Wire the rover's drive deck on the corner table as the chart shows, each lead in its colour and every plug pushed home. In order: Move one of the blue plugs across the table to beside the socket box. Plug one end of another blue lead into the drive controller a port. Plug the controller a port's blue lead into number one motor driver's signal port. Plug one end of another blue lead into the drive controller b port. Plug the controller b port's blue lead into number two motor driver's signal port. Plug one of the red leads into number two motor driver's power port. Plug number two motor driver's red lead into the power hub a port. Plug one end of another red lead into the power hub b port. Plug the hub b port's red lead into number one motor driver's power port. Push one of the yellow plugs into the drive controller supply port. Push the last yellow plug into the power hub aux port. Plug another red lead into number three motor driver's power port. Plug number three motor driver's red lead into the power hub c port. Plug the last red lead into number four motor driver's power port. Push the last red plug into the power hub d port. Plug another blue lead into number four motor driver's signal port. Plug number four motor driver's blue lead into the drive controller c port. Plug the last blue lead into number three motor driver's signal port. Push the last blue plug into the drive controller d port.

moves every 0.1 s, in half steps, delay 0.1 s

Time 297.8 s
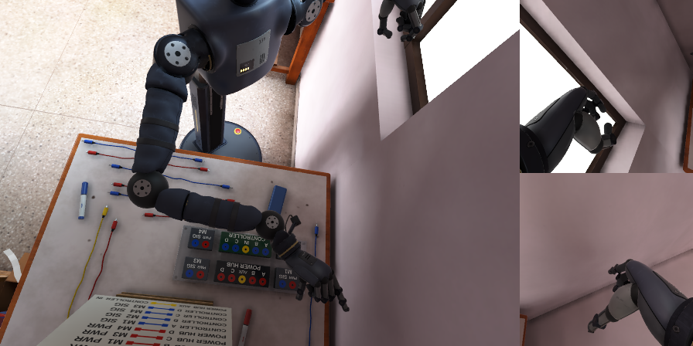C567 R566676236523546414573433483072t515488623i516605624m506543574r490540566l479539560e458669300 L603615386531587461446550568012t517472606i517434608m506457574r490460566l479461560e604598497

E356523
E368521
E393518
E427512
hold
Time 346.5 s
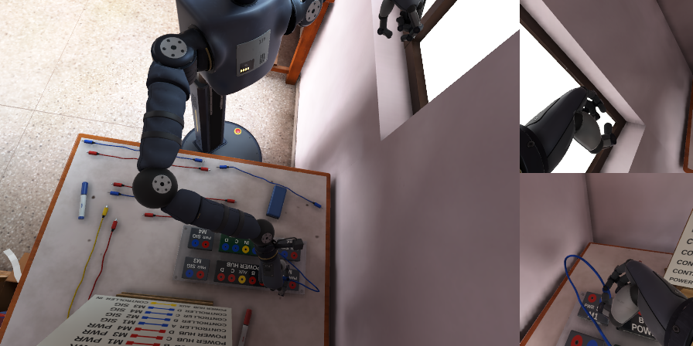C567 R560732245563577491486500401003t518534607i518558608m506546562r490543556l478542551e466661298 L604615386531587461446550568012t517472606i517434608m506457574r490460566l479461560e604598497

R501560496499496488500e496572516
R498540501e496552514
R498518501t502517490i503485490e498524507
Rt501512493i502489493e501506502
Rt501508495i502493496l500500499
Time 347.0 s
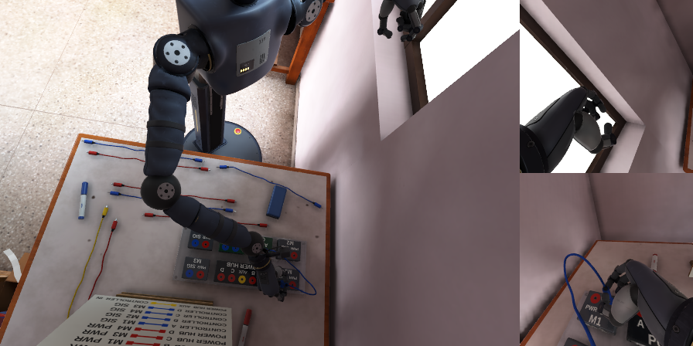C567 R561742244569572493489500401003t518534606i519558608m506546562r490543556l478542551e466671300 L603615386531587461446550568012t517472606i517434608m506457574r490460566l479461560e604598497

hold
hold
R499508502499500498500t501508496i501493496l501500501
R499516504
R499520504
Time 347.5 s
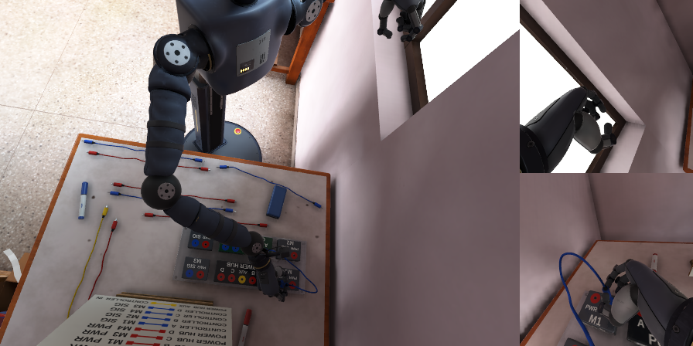C567 R561743244570571492489500401003t518534606i519558608m506546562r490544555l478542550e465673301 L603615386531587461446550568012t517472606i517434608m506457574r490460566l479461560e604598497

R501516502
R500510500
hold
hold
hold
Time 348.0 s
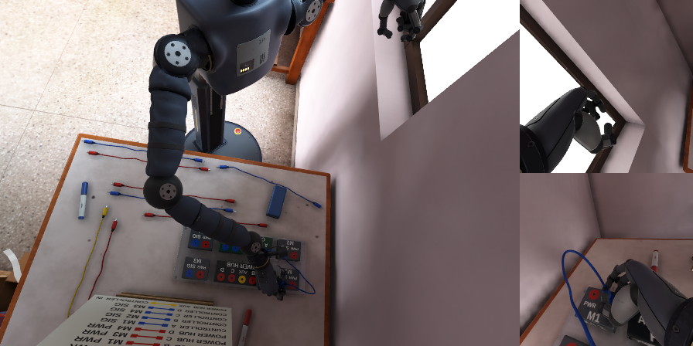C567 R561746244570571492489500401003t518534606i519558608m506546562r490544556l478542551e466674301 L603615386531587461446550568012t517472606i517434608m506457574r490460566l479461560e604598497

R500504500
R500506500
Rt501509496i501492496
hold
Rt501511495i501490495
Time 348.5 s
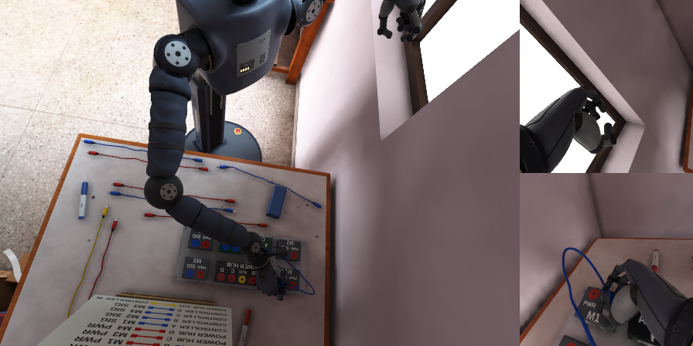C567 R561747244570571492489500401003t518534606i519558608m506546562r490544556l478542551e466675301 L604615386531587461446550568012t517472606i517434608m506457574r490460566l479461560e604598497

Rt501513493i501488493
Rt502515491i503486491
R499506502t502517490i503484491
R497510503t502518489i504483490
R499512504
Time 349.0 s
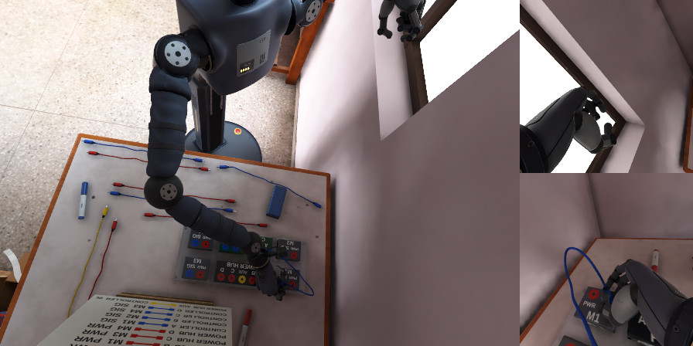C567 R561747244570571492489500401003t518534606i519558608m506546562r490544556l478542551e466675302 L604615386531587461446550568012t517472606i517434608m506457574r490460566l479461560e604598497

R499512502e498518507
R499512502e496520507
R496514501e498518507
R497514503
R497514505
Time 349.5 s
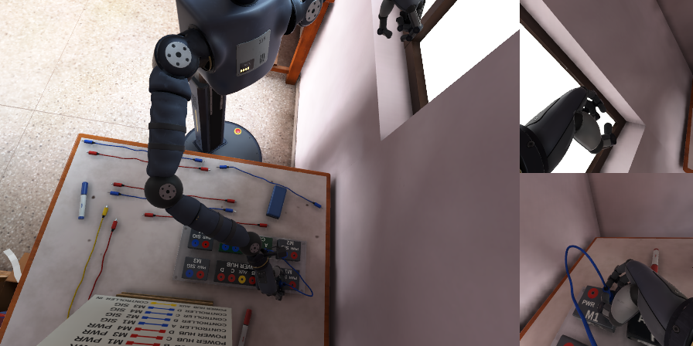C567 R560748244570571492489500401003t519534606i518558608m506546562r490544556l478542551e466678303 L603615386531587461446550568012t517472606i517434608m506457574r490460566l479461560e604598497

R497516505
R500516506
R501514504
hold
hold
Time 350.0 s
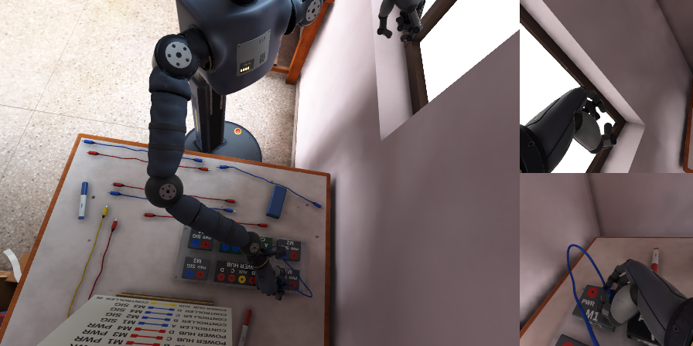C567 R561749244570571492489500401003t520535606i518559608m506546562r490544556l478542551e466679303 L603615386531587461446550568012t517472606i517434608m506457574r490460566l479461560e604598497

R499514502
hold
hold
Rt499517490i504482488
hold
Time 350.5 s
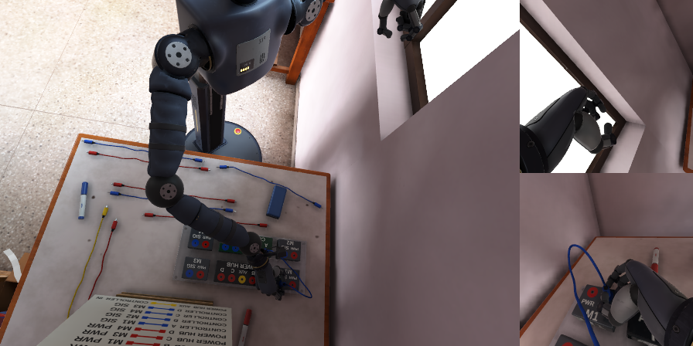C567 R561749244570571492489500401003t520534606i518559608m506546562r490544556l478542551e466679303 L603615386531587461446550568012t517472606i517434608m506457574r490460566l479461560e604598497

hold
R499504502
R498498501
R496500501
R496502501
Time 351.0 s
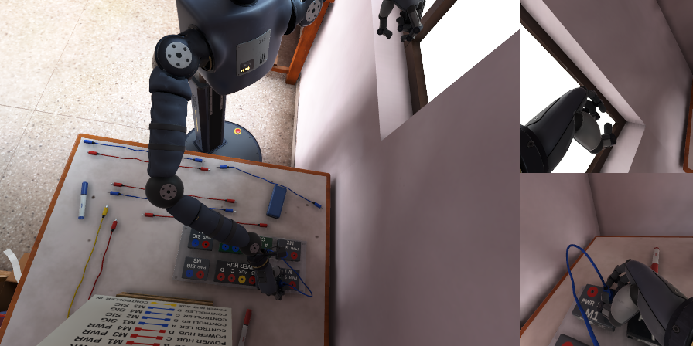C567 R561749244570571492489500401003t519535606i518559609m506546562r490544556l478542551e466679303 L604615386531587461446550568012t517472606i517434608m506457574r490460566l479461560e604598497

R496504499t499515492i503483489
R499506498t500517491i504482487
hold
R502506499
R501508502
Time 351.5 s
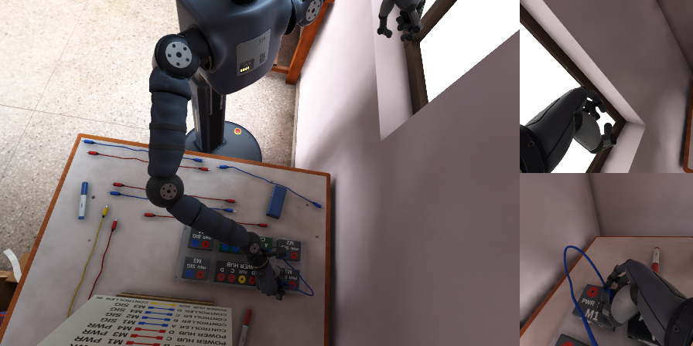C567 R561749244570571492489500401003t519535606i518559609m506546562r490544556l478542551e466679303 L603615386531587461446550568012t517472606i517434608m506457574r490460566l479461560e604598497

R497508503
R495508504
R494510502
R496510501
R498510501
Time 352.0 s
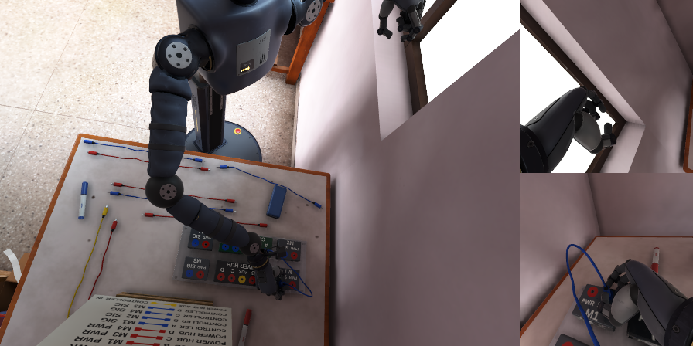C567 R561749244570571492489500401003t519535606i518559609m506546562r490544556l478542551e466679303 L604615386531587461446550568012t517472606i517434608m506457574r490460566l479461560e604598497

hold
hold
hold
R498512501t499510495i502488493
R498514501t500502499i501498499
Rt500499500i500501500
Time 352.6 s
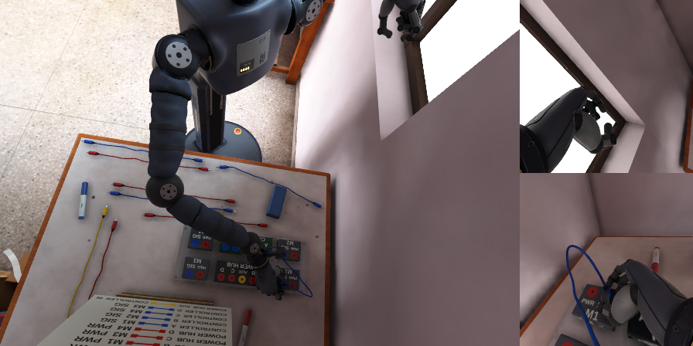C567 R561750244570571492489500401003t519534606i518559609m506546562r490544556l478542551e466679303 L603615386531587461446550568012t517472606i517434608m506457574r490460566l479461560e604598497

R496508501t500497501i500503500
R496494501t500496500i500504500
R494478500t499494500i499507499m500499502r500499501l500499501
R479456500t499494501i499507499m500498506r500497503l500499502
R466438504t499496500m500498507r500496505l500499504e450454487
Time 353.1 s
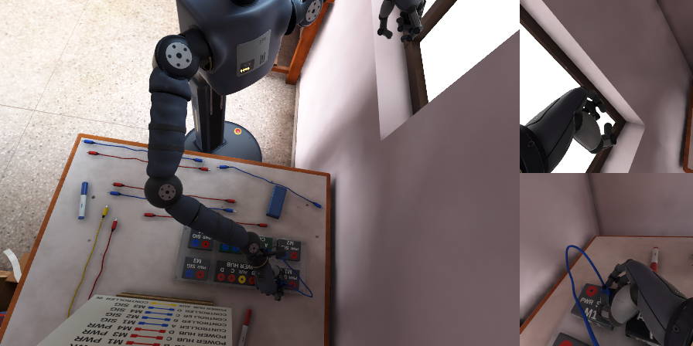C567 R560749244570571492489500401009t519530606i518563608m506545562r490543556l478542551e465678303 L604615386531587461446550568012t517472606i517434608m506457574r490460566l479461560e604598497

R452416506t499498500i500502500m500499507r500498506l501497505e434440488
R450404506500498500500m500500506l501498505e426434495
R467414508500484506500m500500505r500500503e446432495
R493434512502468514500r500500502l500500503e480422489
R508440514501456518500r500500502
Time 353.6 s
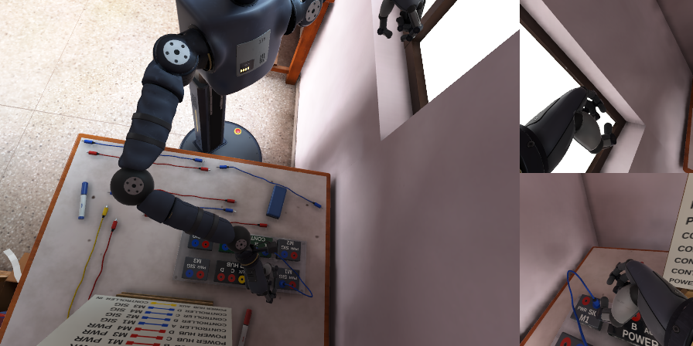C567 R549726246568573497496500400015t517526606i517568608m506543573r490540563l479539557e449659300 L603615386531587461446550568012t517472606i517434608m506457574r490460566l479461560e604599497

R511438516499454519500r500500502
R509442516497456518500r500500502
R506450515496462516500e524418497
R506456515496466514500e515442502
R511460524494462514500e501480502
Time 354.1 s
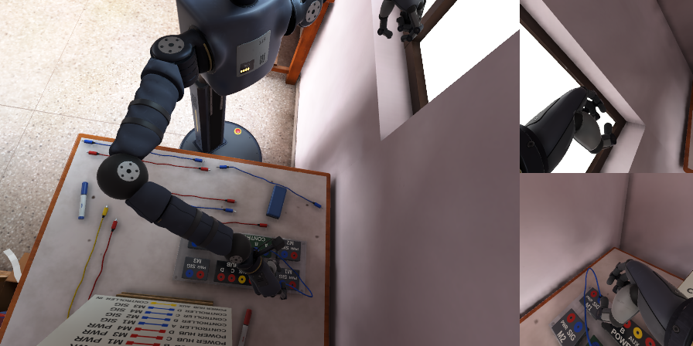C567 R551714251554582517530500405015t517526606i518568608m506543574r490540566l479539559e452641299 L604615386531587461446550568012t517472606i517434608m506457574r490460566l479461560e604598497

R514464533492456517500e494508500
R517470543490452517500e501510498
R519480553489450518500
R524488562486450517500
R528492569484450515500
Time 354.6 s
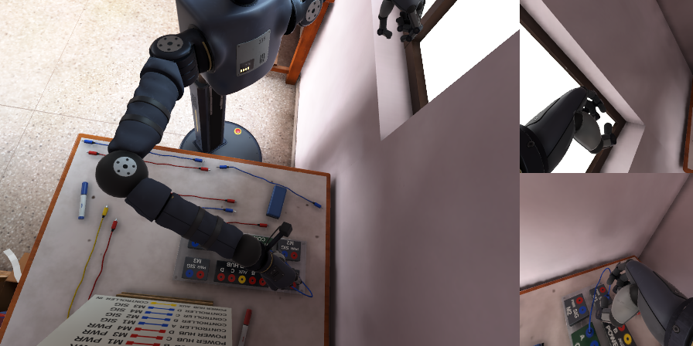C567 R554705262529591528568500427015t517526606i518568608m506543574r490540566l479539559e454639298 L603615386531587461446550568012t517472606i517434608m506457574r490460566l479461560e604598497

R530498575481452514500
R532498580479454514500e530482497
R535500584477454513500e535478498
R537506585474454512500e541478498
R540516582472456510500e548484499
